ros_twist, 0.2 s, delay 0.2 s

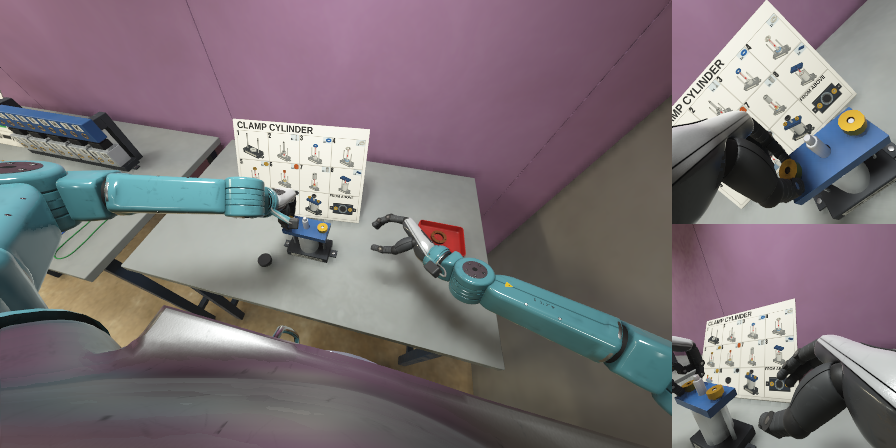R 427 -8 154, 2 87 -50, 98 9 19, 46, tips 15 17 125, 21 77 125, 4 77 125. L 427 231 142, -1 1 -100, -100 -4 1, 11, tips 16 -28 124, 15 -66 125, 6 -44 74. Base. Head 14 54. Camera 102 18 634, 57 14 -81, 25 -97 0

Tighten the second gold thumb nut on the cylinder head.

right_twist: {linear: {x: 0.000, y: 0.000, z: 0.000}, angular: {x: 0.00, y: 0.00, z: 0.00}}
right_gripper: {position: 0.046}
right_thumb: {thumb_x: 0.000, thumb_y: 0.000, thumb_z: 0.000}
right_index: {index_x: 0.000, index_y: 0.000, index_z: 0.000}
right_middle: {middle_x: 0.000, middle_y: 0.000, middle_z: 0.000}
left_twist: {linear: {x: -0.004, y: 0.000, z: 0.000}, angular: {x: -0.01, y: 0.03, z: -1.36}}
left_gripper: {position: 0.000}
left_thumb: {thumb_x: 0.000, thumb_y: 0.000, thumb_z: 0.000}
left_index: {index_x: 0.000, index_y: 0.000, index_z: 0.000}
left_middle: {middle_x: 0.000, middle_y: -0.001, middle_z: -0.013}
cmd_vel: {linear: {x: 0.000, y: 0.000}, angular: {z: 0.00}}
head: {pan: 0.00, tilt: 0.00}
